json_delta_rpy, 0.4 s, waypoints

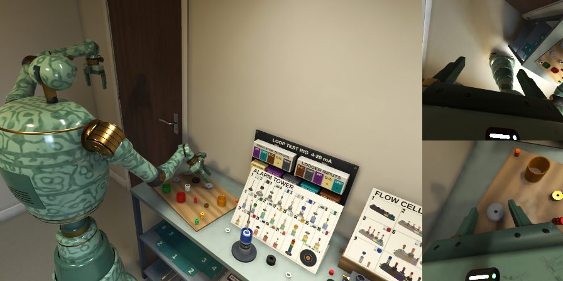R 539 -438 79, 18 -64 -74, -96 -28 1, 64. L 518 287 507, 0 0 -100, 0 -100 0, 110. Base. Camera -561 -900 943, 82 34 -46, 40 -91 4

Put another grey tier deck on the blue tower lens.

{"right": {"position": {"x": 0.9, "y": -6.5, "z": -50.5}}, "left": {"position": {"x": -0.1, "y": 0.0, "z": 0.0}}}
